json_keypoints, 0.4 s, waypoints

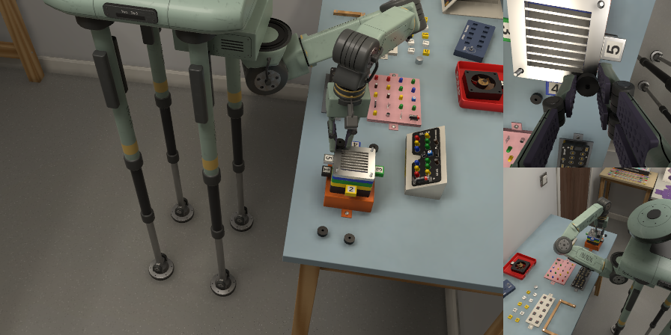R 450 -232 135, 0 0 -100, -98 -20 0, 22. Base. Camera 443 -1081 1025, -15 63 -77, 98 22 0
{"arm": {"points": [449.2, -231.7, 254.5, 470.3, -227.9, 134.6, 429.1, -236.3, 134.4]}, "base": [0.0, 0.0, 0.000]}

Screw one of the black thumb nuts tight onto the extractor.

{"arm": {"points": [449.3, -231.6, 254.5, 462.3, -244.0, 134.5, 436.7, -218.2, 134.6]}, "base": [-0.1, -0.2, 0.000]}
